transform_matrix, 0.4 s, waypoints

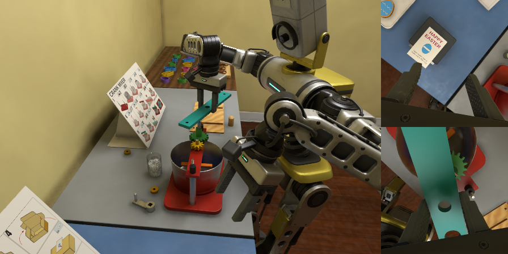R 330 -47 289, -1 -1 -100, 69 -73 0, 42. L 407 389 302, 38 -1 -93, 16 -99 7, 64. Base. Camera 567 745 705, -19 -84 -52, -98 22 0
right matrix: 0.726 0.688 -0.009 0.330 0.688 -0.726 -0.006 -0.047 -0.011 -0.002 -1.000 0.289; gripper: 0.042
left matrix: 0.912 0.156 0.379 0.407 0.172 -0.985 -0.008 0.389 0.372 0.073 -0.925 0.302; gripper: 0.064
base: 0.000 0.000 0.000

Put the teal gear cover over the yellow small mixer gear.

right matrix: 0.435 0.900 -0.005 0.342 0.900 -0.435 0.000 0.027 -0.002 -0.004 -1.000 0.276; gripper: 0.031
left matrix: 0.912 0.156 0.379 0.406 0.172 -0.985 -0.009 0.389 0.372 0.074 -0.925 0.302
